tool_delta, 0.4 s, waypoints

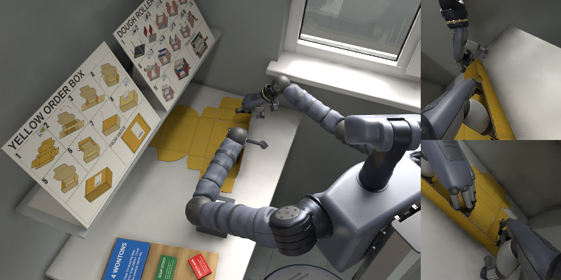R 169 1253 1200, 1 100 6, -99 0 12, 29, tips 16 16 107, 16 77 108, 6 44 75, -10 40 66, -21 39 60. L 113 1272 1048, -10 99 6, -25 3 -97, 96, tips 15 13 123, 21 -106 124, 4 -106 125, -13 -107 122, -28 -104 102. Base. Camera 1286, 0 76 65, 100 0 0

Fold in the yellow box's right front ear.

R517506502500506500489t501506499i502491500m500500500r499500500l500500500 L503505523495502501499t505499500i500500500m503500501r500500500 B500500500
